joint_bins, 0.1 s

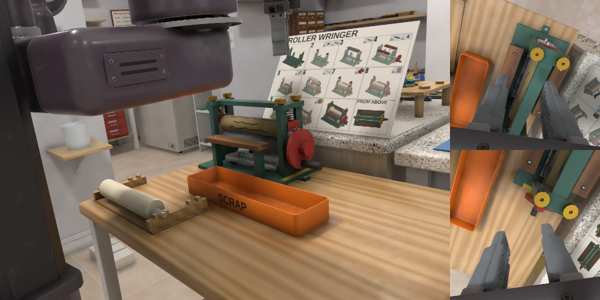R joints -16 25 13 98 0 44 81, 450 -81 310, -1 0 -100, 91 41 -1, 38. L joints 0 29 9 91 0 53 -90, 493 185 341, -2 0 -100, 100 0 -2, 38. Torso joints 858. Base. Camera -281 -523 324, 73 63 -26, 63 -77 -10

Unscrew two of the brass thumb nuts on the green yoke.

129 143 125 112 129 133 158 103 127 143 127 114 128 128 88 103 128 128 128 128
